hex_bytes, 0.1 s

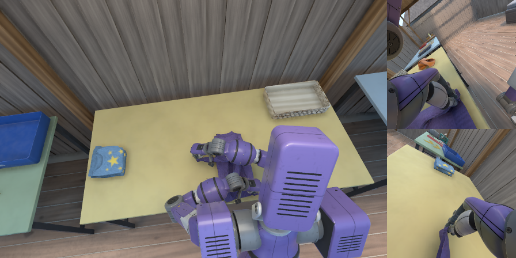R -38 1090 430, 0 100 0, -92 0 40, 0, tips 14 47 124, 22 54 126, 4 45 124, -12 47 122. L 251 1143 248, 7 100 1, -99 7 -12, 0, tips 15 -41 125, 22 -51 126, 5 -49 125, -13 -48 122. Base. Camera 1943, -5 87 49, 100 6 0

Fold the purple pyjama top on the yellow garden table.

800800800800800800FFF8008008008008008008008008008008008007FF80B7DF828801800FFF800800800800800800800800800800800800800800800
